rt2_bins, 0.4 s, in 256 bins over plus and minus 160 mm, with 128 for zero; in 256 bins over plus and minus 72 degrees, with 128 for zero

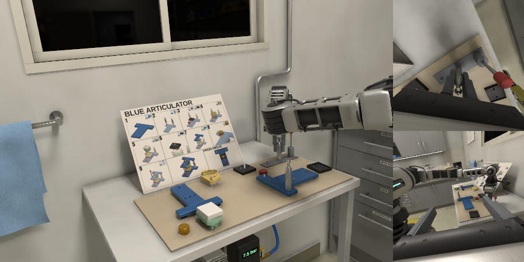R 342 -116 270, 0 99 -15, 100 1 6, 110. L 547 175 61, 0 0 -100, -63 -78 0, 17. Base. Camera -372 860 474, 90 -34 -28, -38 -92 -8

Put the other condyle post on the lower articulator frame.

0 128 128 128 128 128 128 0 128 128 154 128 128 128 255 128 128 128
